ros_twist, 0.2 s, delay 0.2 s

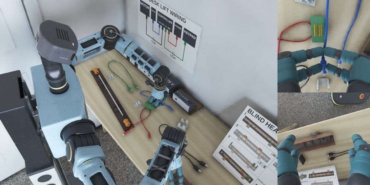R 353 -321 192, 0 0 -100, 0 100 0, 112, tips 19 -66 131, 19 66 131, -19 66 131, -19 -66 131. L 518 112 53, -1 3 -100, 89 46 1, 0, tips 19 6 108, 19 -6 108, -19 -10 107, -19 11 107. Base. Camera 64 -739 1142, 26 64 -72, 93 -37 0

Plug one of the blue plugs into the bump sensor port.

right_twist: {linear: {x: 0.000, y: 0.002, z: 0.001}, angular: {x: 0.00, y: 0.00, z: 0.00}}
right_gripper: {position: 0.112}
right_thumb: {thumb_x: 0.000, thumb_y: 0.000, thumb_z: 0.000}
right_index: {index_x: 0.000, index_y: 0.000, index_z: 0.000}
right_middle: {middle_x: 0.000, middle_y: 0.000, middle_z: 0.000}
right_ring: {ring_x: 0.000, ring_y: 0.000, ring_z: 0.000}
left_twist: {linear: {x: -0.035, y: 0.078, z: 0.111}, angular: {x: 0.01, y: 0.02, z: 1.02}}
left_gripper: {position: 0.000}
left_thumb: {thumb_x: 0.000, thumb_y: 0.000, thumb_z: 0.000}
left_index: {index_x: 0.000, index_y: 0.000, index_z: 0.000}
left_middle: {middle_x: 0.000, middle_y: 0.000, middle_z: 0.000}
left_ring: {ring_x: 0.000, ring_y: 0.000, ring_z: 0.000}
cmd_vel: {linear: {x: 0.000, y: 0.000}, angular: {z: 0.00}}
